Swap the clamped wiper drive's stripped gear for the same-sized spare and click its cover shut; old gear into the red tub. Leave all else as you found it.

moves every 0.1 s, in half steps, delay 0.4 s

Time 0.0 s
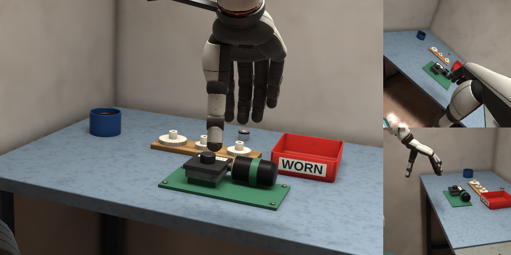C517 R517561469500600500523499597136t521485675i530648677m506649678r482650673l460647646e422505391

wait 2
Ri501500500m501500500r500485502l500497502
Ri503500500m502500500r501441491l502469509
Ri503500500m503500500r502416458l509424494
Rr503430424l510414454
Rr502469435l506446436
Rr501494470l501486452
Ri501500500r501500497l500501478
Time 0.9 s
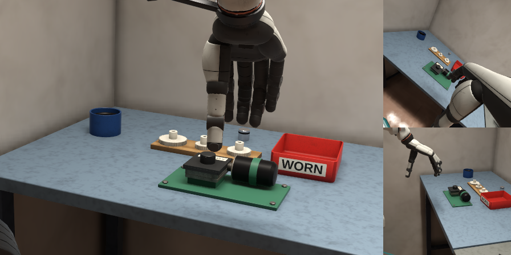C517 R517561468500600500523500597136t521485675i532648677m507649678r483607670l462626654e422505391

Ri501498501r501500496l501501491
R498502515t500506501i500491501m500494500
R498508540502502501500t500511502i500486501m500488500
R497514563502504501500t500512501i500488500m500488500
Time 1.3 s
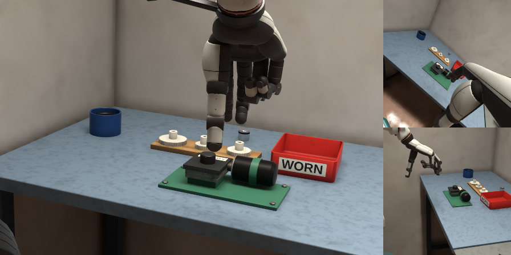C517 R517561468500600500523499597136t521484675i533648677m509649678r485556598l469555591e422505391

R495516578502506501500t500513500i500490499m500488500
R496516585503506502500t500510500i500489500m500488500
R496516589504506500500t500511500i500488500m500488500
R495518587504506500500t500512500i500487500m500488500
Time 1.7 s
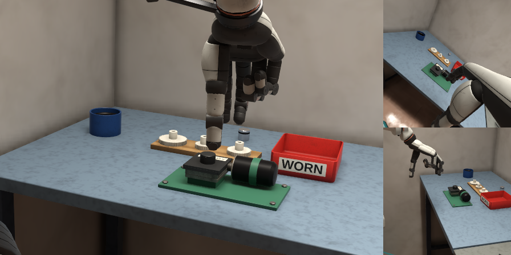C517 R517562474500600501524499597124t521493677i533636678m509640678r486557594l470555585e424504391

R493520586504506500500t500511500i500488500m500488500
R495524587506508501500t500510500i500488500m500488500
R494528584506508501500t500510500i500488500m500488500
R495532582506506501500t500510500i500488500m500488500
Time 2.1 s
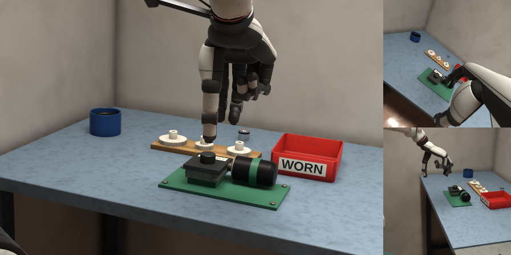C517 R516566492498600501528500596096t521507677i533622678m509625678r486557594l470555585e432503393

R494536579504506500500t500510500i500488500m500488500
R495538573504504500500t500510500i500495500m500488500
R495538566t500510500i500495500m500495500
R496526544505502498500t500510500m500495500
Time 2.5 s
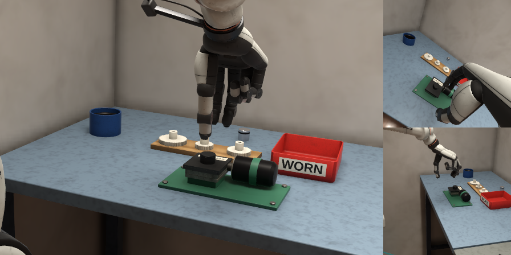C517 R515571511496600503533499594066t521520677i533606678m509610678r486557594l470555585e441502399

R498510520t501512497i499491498m500493498r500501498l500501499
Rt500501500i500499500m500498500r499500500l500501500
Rt500505499i500498499m500498499r500500499
Rt501518495i499493498m500493497r500500497l501500498
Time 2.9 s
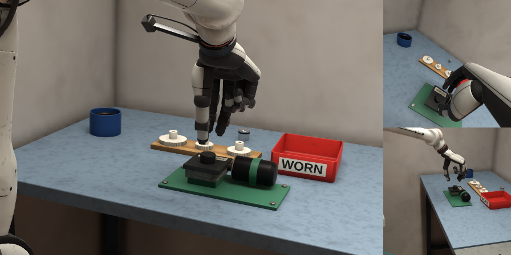C517 R514580526496600503535498594044t522533677i533597678m509598678r486557594l470555585e448502408

Rt500499501i500502501m500501501r500500501l501499500
R499498497r500500501
R500496496t499488503
Rl500500501
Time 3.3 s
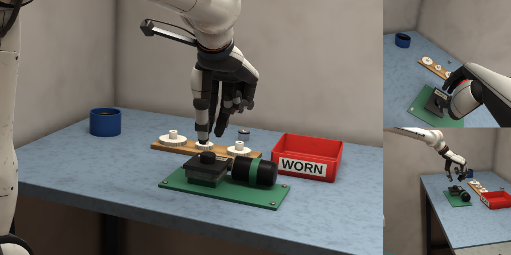C517 R514580528497600505536496593032t522540676i533593677m509593677r486557593l470556584e449502409

hold
hold
hold
R501520498
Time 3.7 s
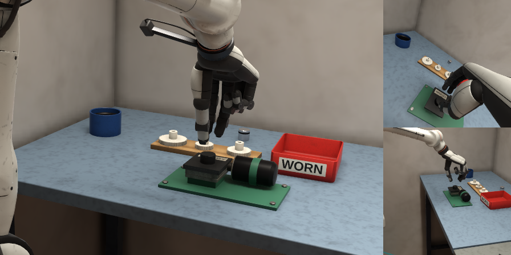C517 R514580527497600505536496593035t522538677i533595678m509595678r486557594l470555584e449502409

R501540498
R501550498
R499542497
R499530497
R499518497500500500500
R499508497
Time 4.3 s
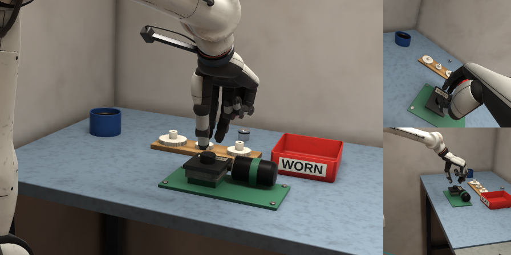C517 R514584527496600505536496593036t522538676i533595678m509595678r486557594l470555585e449502410

hold
hold
Rt500504500i500494499m500494499
hold
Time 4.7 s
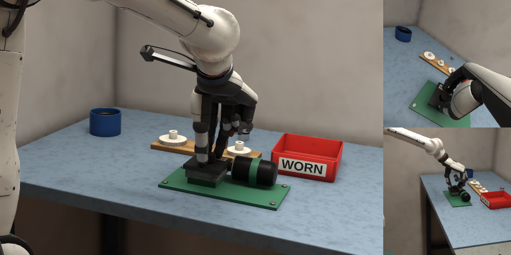C517 R514592527496600505536496593036t522538676i533595678m509595678r486557594l470555585e450503411

Rt500505500i500494500m500495500
Rt500505500i500496500m500496500
Rt500505500i500501500m500501500
Rt500505500
Rt500502500
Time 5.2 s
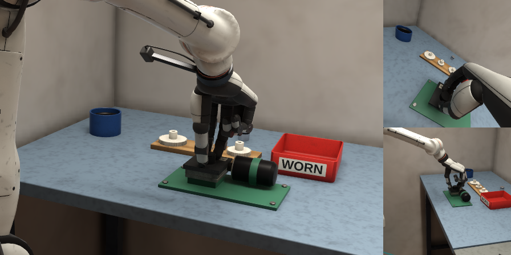C517 R514592527496600505536497593029t522540677i533590678m509590678r486557594l470555585e450503411

Rt501520494i499489497m500489496r500500498l500501498
Rt504539485i497479494m499480492r500500496l501500496
Rt506552475i496472490m499474488r500500496l501501496
Ri496474490r500500496l501501496
Rt506551475m499475489r500500496l501501496
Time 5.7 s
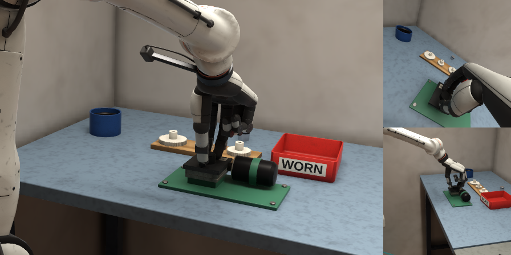C517 R514591527496600505536497593027t522543677i533591678m509591678r486557594l470555585e450503411

Rr500500496
R499498502i495474490r500501496l500501497
R499496502m499476488r499501496l500501497
R500492500
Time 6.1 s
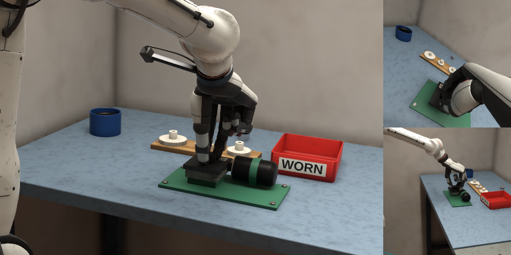C517 R514592527496600505536497593020t522546676i534587678m509587677r486557589l470557580e450503411

R500490500r499501496l500501497
R502486501
R502482501
R502476501t505550475i495474489r500502499l500501499
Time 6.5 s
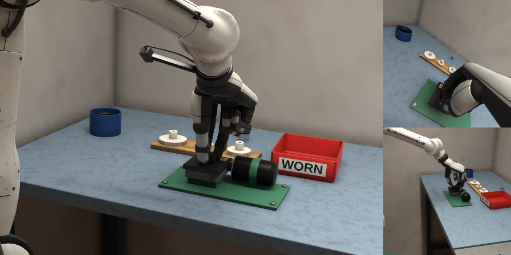C517 R514592527496600505536497593019t522546676i534587678m507587677r486558584l470558576e450503411

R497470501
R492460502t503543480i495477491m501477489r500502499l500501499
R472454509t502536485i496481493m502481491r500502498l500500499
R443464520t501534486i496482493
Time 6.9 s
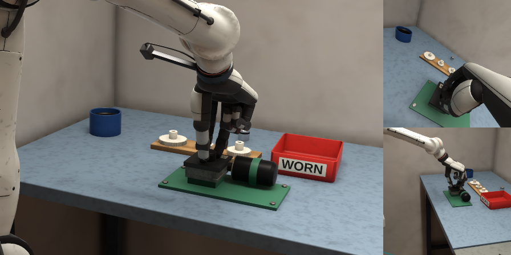C517 R514589527497600505536496593019t522547676i534587678m507587677r486558581l469559573e450503411

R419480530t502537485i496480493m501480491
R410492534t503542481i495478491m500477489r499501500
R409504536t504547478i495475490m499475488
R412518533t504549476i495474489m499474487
